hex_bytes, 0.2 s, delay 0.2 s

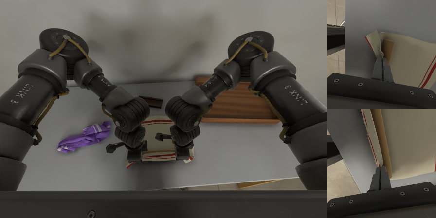R 68 594 193, 0 100 0, -5 0 100, 2. L -108 595 182, -2 100 -3, -6 3 100, 2. Base. Head 0 54. Camera 668, 0 81 59, 100 0 0

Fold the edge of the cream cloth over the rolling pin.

8058F987D800800800FF6800900865800800800FF9800800800800800
